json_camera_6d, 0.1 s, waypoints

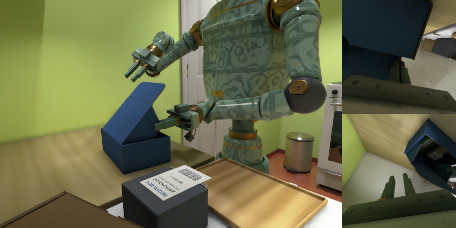R -153 -144 813, -58 73 -35, 81 51 -28, 23. L -42 36 628, -83 23 -51, 56 18 -81, 2. Base. Camera 279, -3 -98 -20
{"right": {"position": [-0.153, -0.144, 0.813], "rotation": [0.027, 0.449, 0.893, 0.812, 0.512, -0.282], "gripper": 0.023}, "left": {"position": [-0.042, 0.036, 0.628], "rotation": [0.093, 0.956, 0.277, 0.556, 0.181, -0.811], "gripper": 0.002}, "base": [0.000, 0.000, 0.000]}

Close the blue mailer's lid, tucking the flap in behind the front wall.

{"right": {"position": [-0.148, -0.160, 0.776], "rotation": [-0.070, 0.335, 0.940, 0.836, 0.533, -0.128], "gripper": 0.065}, "left": {"position": [-0.044, 0.037, 0.628], "rotation": [0.104, 0.954, 0.280, 0.563, 0.176, -0.807], "gripper": 0.000}, "base": [0.000, 0.000, 0.000]}
